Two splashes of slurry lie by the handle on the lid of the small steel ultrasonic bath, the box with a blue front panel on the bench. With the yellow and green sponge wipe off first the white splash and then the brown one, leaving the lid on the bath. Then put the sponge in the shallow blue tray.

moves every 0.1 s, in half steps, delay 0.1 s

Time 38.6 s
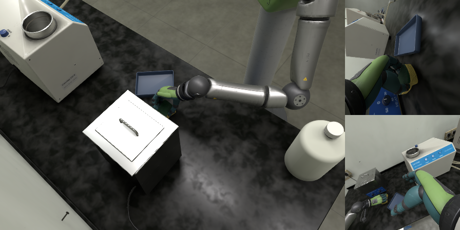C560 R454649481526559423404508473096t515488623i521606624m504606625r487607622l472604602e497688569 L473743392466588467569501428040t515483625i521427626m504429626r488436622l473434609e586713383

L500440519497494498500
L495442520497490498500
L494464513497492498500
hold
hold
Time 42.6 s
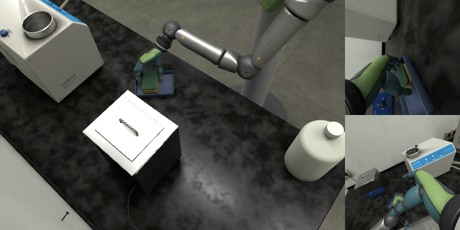C560 R454649481526559423404508473096t515488623i521606624m504606625r487607622l472604602e497688569 L456745431501581441600500502078t515500624i521406625m504407625r487408622l472406607e554718421

Lm500501500
L500494500t500499500
L500482500
L503466499
L505450499
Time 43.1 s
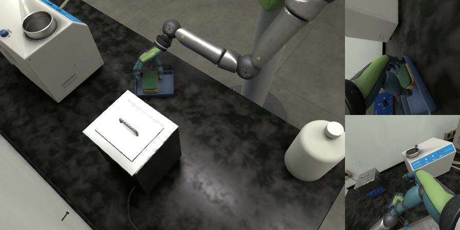C560 R454649481526559423404508473096t515488623i521606624m504606625r487607622l472604602e497688569 L456743431501581441600500502078t515500624i521406625m504407625r487406621l472405607e553718421

L514438499t500505500i500495500m500495500r500495500l500496498
L529426499t500511499i500490499m500489500r500489500l500492496
L542420500t500511499i500489499m500488500r500491500l500491495e500496484
L551420501t500507499r500493500l500494497
L548430498r500496500
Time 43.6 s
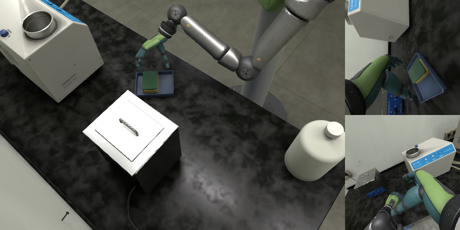C560 R454649481526559423404508473096t515488623i521606624m504606625r487607622l472604602e497688569 L463724431501581441600500502096t515511623i521395624m504395625r487396622l472397603e553717418

L538444499
L525462501
L512482500
L504494500
hold
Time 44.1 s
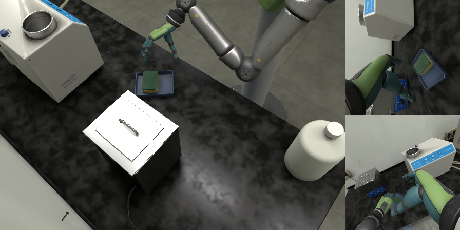C560 R454649481526559423404508473096t515488623i521606624m504606625r487607622l472604602e497688569 L470713431501581441600500502096t515512623i521394624m504394625r487393622l472395602e552716417

hold
hold
hold
hold
hold
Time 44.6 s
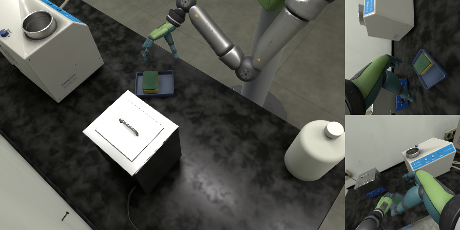C560 R454649481526559423404508473096t515488623i521606624m504606625r487607622l472604602e497688569 L471713432501581441600500502096t515512623i521394624m504394625r487393622l472395602e552716417

hold
hold
hold
hold
hold
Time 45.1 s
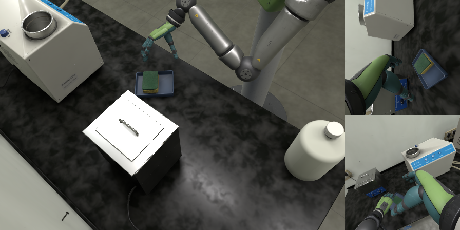C560 R454649481526559423404508473096t515488623i521606624m504606625r487607622l472604602e497688569 L471713432501581441600500502096t515512623i521394624m504394625r487393622l472395602e552716417

hold
hold
hold
hold
hold
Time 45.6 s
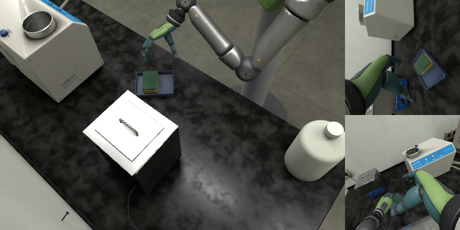C560 R454649481526559423404508473096t515488623i521606624m504606625r487607622l472604602e497688569 L471713432501581441600500502096t515512623i521394624m504394625r487393622l472395602e552716417

hold
hold
hold
hold
hold
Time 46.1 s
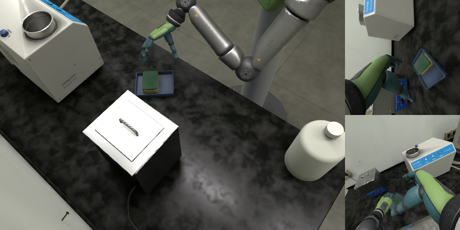C560 R454649481526559423404508473096t515488623i521606624m504606625r487607622l472604602e497688569 L471713432501581441600500502096t515512623i521394624m504394625r487393622l472395602e552716417

done
